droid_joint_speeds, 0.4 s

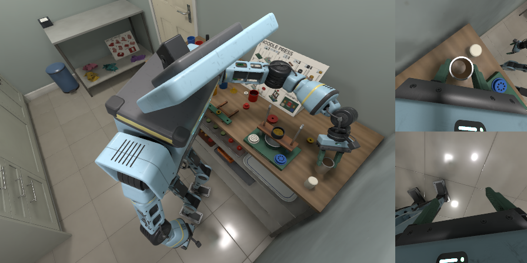R joints 19 23 -73 40 25 -20 51, 118 -300 393, 0 0 -100, -2 -100 0, 110. L joints 99 26 -88 61 -73 65 -51, 635 125 968, 10 -48 -87, -98 -19 0, 47. Torso joints 476. Base. Camera 324 -392 1716, -29 53 -80, 92 38 -8

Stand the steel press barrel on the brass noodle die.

[0.00, 0.00, 0.00, 0.01, -0.01, -0.01, 0.01, 0.00, 0.09, 0.32, -0.04, 0.31, 0.11, 0.09, -0.11, 0.60, 0.000, 0.000, 0.000, 0.000]
